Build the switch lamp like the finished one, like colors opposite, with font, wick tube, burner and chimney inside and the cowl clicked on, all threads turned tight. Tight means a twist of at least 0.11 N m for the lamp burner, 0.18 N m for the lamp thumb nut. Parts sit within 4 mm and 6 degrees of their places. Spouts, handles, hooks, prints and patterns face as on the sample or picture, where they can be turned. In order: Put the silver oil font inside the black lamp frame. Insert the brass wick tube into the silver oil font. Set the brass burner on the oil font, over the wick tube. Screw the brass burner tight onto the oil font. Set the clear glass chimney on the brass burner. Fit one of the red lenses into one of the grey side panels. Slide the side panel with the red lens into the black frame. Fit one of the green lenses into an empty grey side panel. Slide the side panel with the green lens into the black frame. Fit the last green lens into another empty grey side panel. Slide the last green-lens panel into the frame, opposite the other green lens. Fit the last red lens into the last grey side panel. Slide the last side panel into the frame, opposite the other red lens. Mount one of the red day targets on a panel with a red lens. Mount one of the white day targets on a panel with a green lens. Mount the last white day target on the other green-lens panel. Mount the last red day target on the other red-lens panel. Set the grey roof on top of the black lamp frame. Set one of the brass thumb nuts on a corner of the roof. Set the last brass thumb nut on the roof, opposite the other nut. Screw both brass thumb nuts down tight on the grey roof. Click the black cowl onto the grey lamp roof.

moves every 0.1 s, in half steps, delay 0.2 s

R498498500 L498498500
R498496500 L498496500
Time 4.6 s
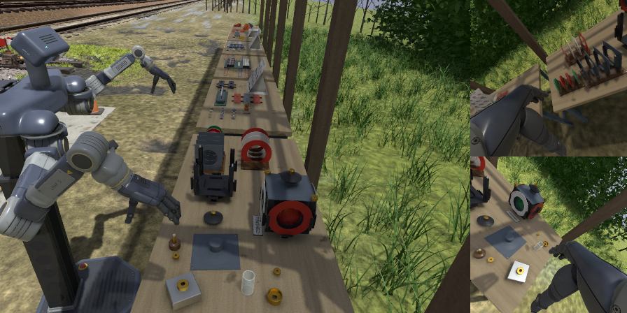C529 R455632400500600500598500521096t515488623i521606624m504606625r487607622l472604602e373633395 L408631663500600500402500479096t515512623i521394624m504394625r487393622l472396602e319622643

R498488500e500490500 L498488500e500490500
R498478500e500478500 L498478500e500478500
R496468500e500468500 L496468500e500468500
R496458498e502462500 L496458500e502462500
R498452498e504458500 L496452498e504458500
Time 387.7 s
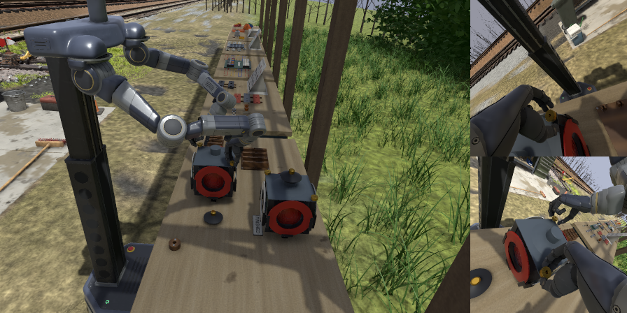C529 R507659521500600500453500588018t514529624i525562626m506561625r490541558l478541552e452607472 L469659562500600500594500534032t515477625i524430626m506430625r490459564l478461559e457592630

R496500500500602500500t505523492m500490496r500502499 L496500500500390500500
R496500500500598500500 L496500502500394500500e425508561
R496500500500592500500 L496500500500400500500
R496500500500588500500 L496500500500406500500e431528529
R496500502500584500500 L496498498500410500500e430554511
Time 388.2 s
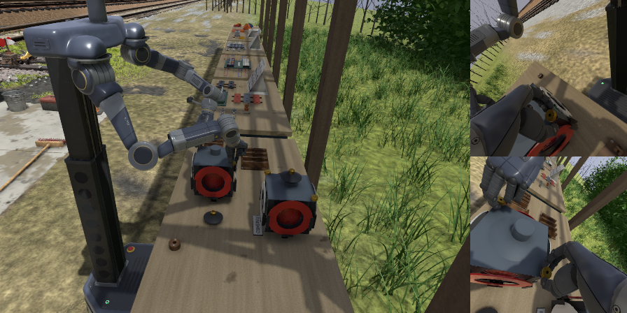C529 R507659521500600500543500590017t513530624i524562626m506562625r490542556l478542551e431625463 L469659562500600501521500598032t515477625i524430626m506430625r490460566l479461559e437597651

R496500502500582500500 L496498498500412500500
R494502502500584500500 L496500498500410500500
R494502502498588500500 L498500498500406498500
R496502502498592502500 L500498498502400498500
R496502502500596502500e537492539 L500498500502394500500
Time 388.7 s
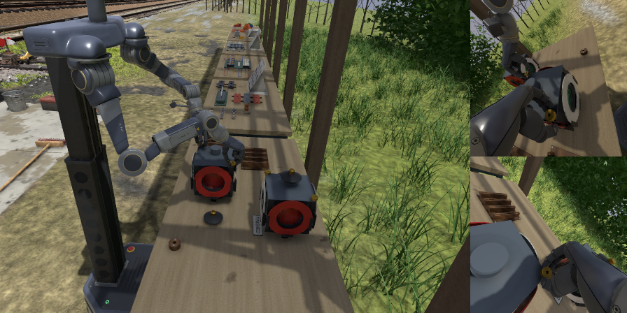C529 R507659521500600501595499532017t513530624i524562626m506563626r490543556l478542551e420633471 L468659561499600500440500580032t515477625i524430626m506430625r490460566l479461559e418610652

R496502502500600502500t506522493i498487495m500488495 L500498502502418500500
R496502502498602502500 L498500500502462500500
R496500504498602502500
R496500506498602502500 L496504504502500500500
R496500506498576502500 L496502504
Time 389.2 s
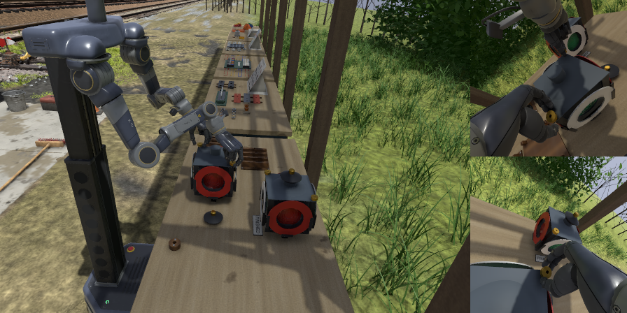C529 R507659521501600502584501446017t515530624i525562626m507562625r490543556l478542551e429631483 L469658561500600499402500518032t515477625i524430626m506430625r490460566l479461559e407631633

R496500504498534502500
hold
hold
R496500504
Rt506521493 Lt500498500i500502500m500501500
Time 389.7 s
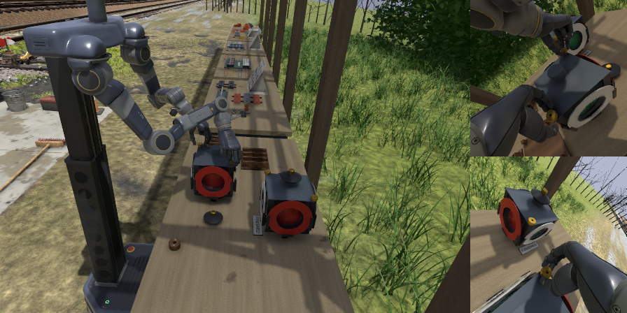C529 R507659521501600500544500410017t514530624i525562626m507563625r490543556l478542551e438626493 L469658561500600500402500518032t515477625i524430626m506430625r490460566l479461559e407631633

Rt503510497i498494498m499494498 Lt500493500i500510500m500509500
Rt500499500i500501500m500499500 Li500509500m500511500
Rt499498500i500501500m500502500 Lt500494500m500505500
Rt500497500i500502500m501503500 Lt500494499i500501499m500499499
Rt500496500i500503500m500504500 Lt501493498i499506498m500504498
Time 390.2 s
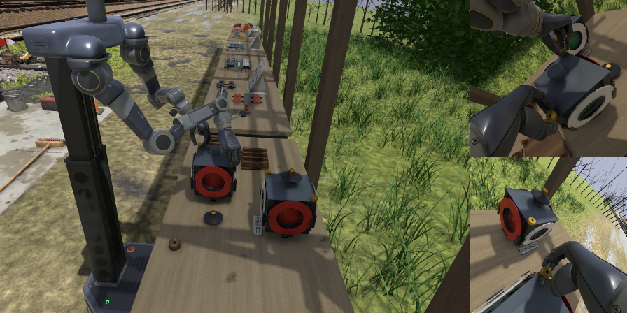C529 R507659521501600500544500410018t515530624i525563626m506563626r490543556l478542551e438626494 L469658561500600500402500518021t515472625i524435626m506436626r490460566l479461559e407631633

Rt500495500i499507499m500505499r500499502l500499502 Lt501485495i498510497m500509497r500499498l500500498
R498498500500500500500i499507499m500505499r500499504 Lt502485495i498512497m499511497r500500497
Ri499504499m500503499r500497505l501498506 Lt501484495i498512496m499510496l501500497
Ri499500500m500501500r500499506l501499503 Lt502482494i498513496m499510496r500500497
Rm500499500l501498504 Lt502479493i498514496m500511496r500500497l501499498
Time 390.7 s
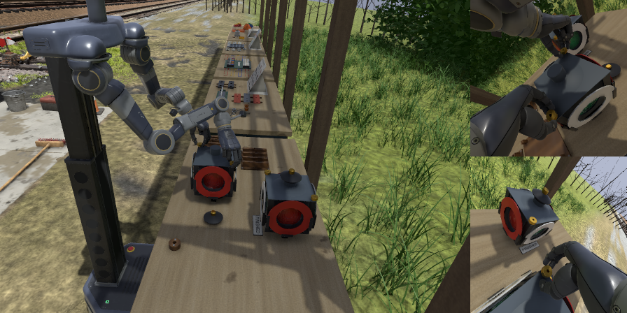C529 R507659522500600500545500411031t514524624i525570625m507570625r490542558l478541552e438626494 L469658561500600500402500518018t515469624i524436626m506437626r490459564l479461558e407631633

R496498500500474500500r500501503l501499503e490508476 Lt502478492m500511495l500500498
R496500498500432500500r500500502 Lt502482494i498512496m500509496r500500497l500500498
R496500496500406500500r500500502l500500502 L496500498500528500500t502480493i497513496m500510496l500500498
R496498496500400498500 L496500498502574500500t502479492i497514495m500511495r500499497l500499498
R496498498500402498500e445522443 L496502500500598500500l500499498
